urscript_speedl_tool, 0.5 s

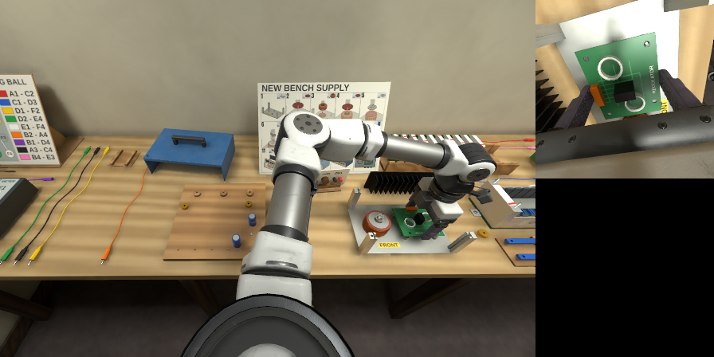R 420 562 349, 0 100 0, 1 0 -100, 89. Base. Head 0 48. Camera 609, 0 74 67, 100 0 0

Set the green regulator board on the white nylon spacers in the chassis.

speedl(in_tool([0.000, 0.000, 0.031, -0.01, 0.00, 0.01]), a=5)
rq_move(72)
set_base([0.000, 0.000, 0.000])
set_head([0.00, 0.00])
